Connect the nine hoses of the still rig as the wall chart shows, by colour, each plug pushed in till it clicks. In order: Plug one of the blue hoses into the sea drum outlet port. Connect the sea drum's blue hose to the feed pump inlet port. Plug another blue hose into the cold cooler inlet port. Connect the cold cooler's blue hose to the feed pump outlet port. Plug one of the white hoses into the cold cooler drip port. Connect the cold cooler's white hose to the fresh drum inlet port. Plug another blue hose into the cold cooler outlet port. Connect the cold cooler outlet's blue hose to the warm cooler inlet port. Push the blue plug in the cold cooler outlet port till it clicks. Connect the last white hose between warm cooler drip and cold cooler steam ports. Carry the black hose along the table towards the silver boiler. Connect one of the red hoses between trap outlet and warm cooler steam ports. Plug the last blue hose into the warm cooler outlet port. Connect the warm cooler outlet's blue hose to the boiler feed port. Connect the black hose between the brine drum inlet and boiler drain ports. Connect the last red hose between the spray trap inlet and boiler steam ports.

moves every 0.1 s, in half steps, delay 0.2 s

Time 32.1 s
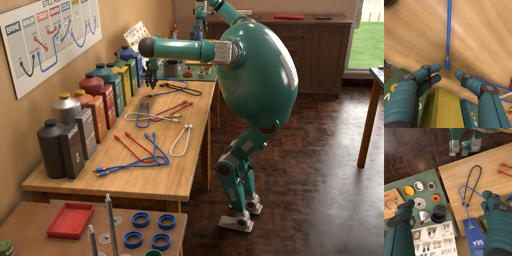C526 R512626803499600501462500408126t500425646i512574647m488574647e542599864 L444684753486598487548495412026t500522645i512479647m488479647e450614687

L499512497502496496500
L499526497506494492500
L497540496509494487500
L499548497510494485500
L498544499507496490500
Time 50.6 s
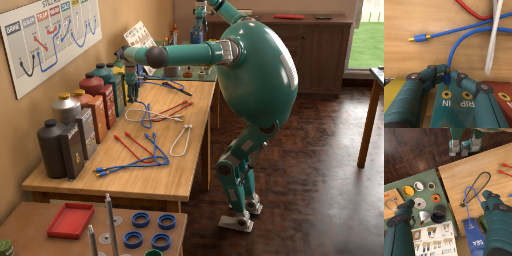C526 R512626803499600501462500408126t500425646i512574647m488574647e543598864 L424684704499600500486500401007t500512644i512490646m488487646e463611641

L483498503
L486498502
L490500502
L493500501
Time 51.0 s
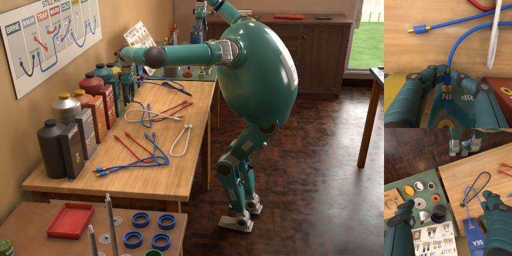C526 R512626803499600501462500408126t500425646i512574647m488574647e543598864 L421684704499600500486500401007t500512644i512490646m488487646e462612642

hold
hold
hold
L492498503500498504500t500473484i500522488m500523488
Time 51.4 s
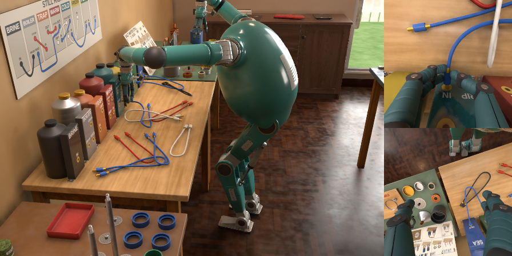C526 R512626803499600501462500408126t500425646i512574647m488574647e543598864 L420684704499600500486500401007t500512644i512490646m488487646e462612643

L488498503501498507500t500470482i500525487m500526487
L486498502502500510500t500469481i500525486
L488498503502500510500m500526486
L483498503
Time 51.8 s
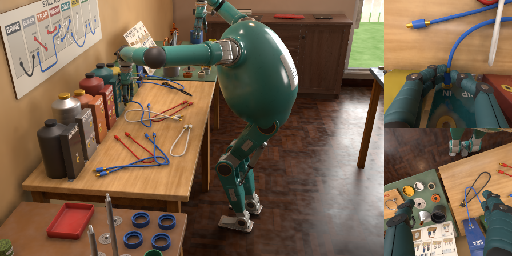C526 R512626803499600501462500408126t500425646i512574647m488574647e543598864 L419684704496600500487500401006t500512644i512491646m488487646e462612643

L480496504
L476496504
L474496503
L480498504
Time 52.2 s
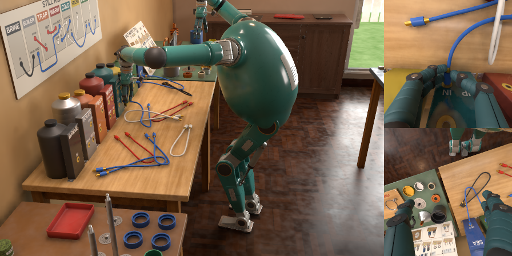C526 R513626803499600501462500408126t500425646i512574647m488574647e543598864 L417684705494600501487500401006t500512644i512491646m488487646e462613643

hold
hold
hold
L490498502502500505500t500472483i500522488m500523488e501492498
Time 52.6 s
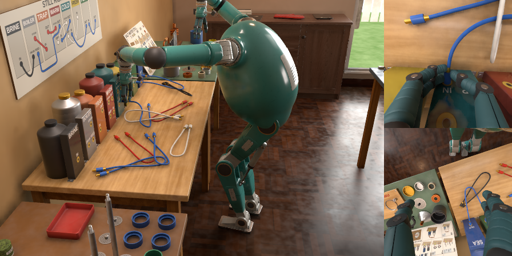C526 R513626803499600501462500408126t500425646i512574647m488574647e543598864 L417684705495600500487500401006t500512644i512491646m488487646e461613644

L496498500t500486493i500509495m500511495e502492496
L497498501t500503500i500494500m500497500e501498498
Lt500510501i500488501m500492500e500498500
Lt500511501i500487501m500491500
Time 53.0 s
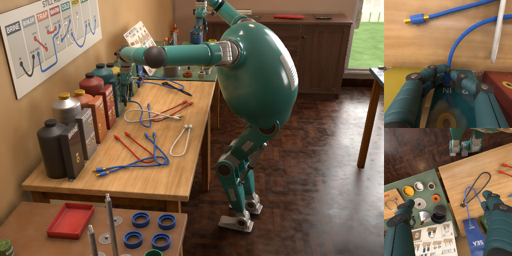C526 R512626803499600501462500408126t500425646i512574647m488574647e542599864 L417684705493600501487500401008t500513644i512490646m488486646e462612643

Lt500510501i500491501
Lt500504500m500497500
Lt500500501i500499500
Lt500498500i500501500
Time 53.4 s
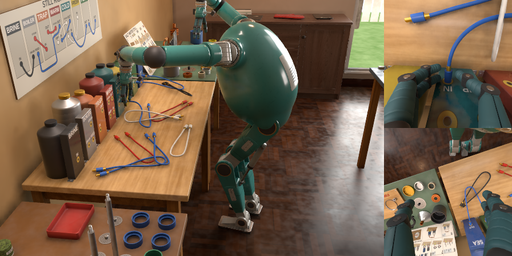C526 R512626803499600501462500408126t500425646i512574647m488574647e542599864 L417684705492600501487500401029t500524645i512478647m488478646e462612643

hold
L500494500
L503480499
L512464499500508500500
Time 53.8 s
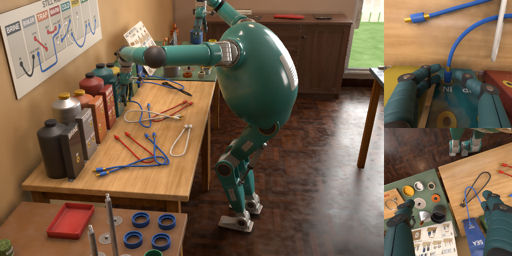C526 R512626803499600501462500408126t500425646i512574647m488574647e542599864 L417683705492600501487500401027t500522645i512479647m488478646e462611643

L526452497498522499500
L542454505498540499500
L554468517498560499500
L554488526496570500500
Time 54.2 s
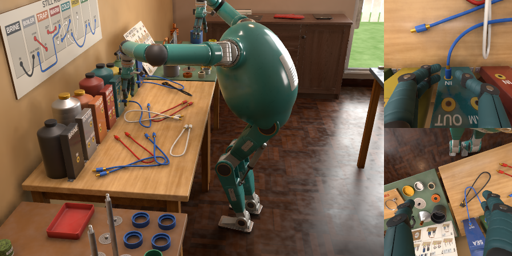C526 R512626803499600501462500408126t500425646i512574647m488574647e542599864 L422674705492600502470500405026t500522645i512479647m488478646e465608640

L550500534496574500500e496494509
L547510536496574498500e491498513
L544514537496574500500e488502516
L542520536497570501500
